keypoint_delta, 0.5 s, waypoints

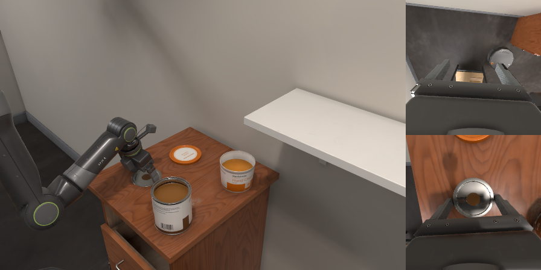R -198 708 884, 19 96 22, 76 0 -65, 102. L -841 193 1561, 0 100 0, 70 0 -71, 110. Camera 723, -1 53 85, 100 1 0

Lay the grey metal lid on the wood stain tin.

R500484500505499495494499506 L500483500500499501500499501
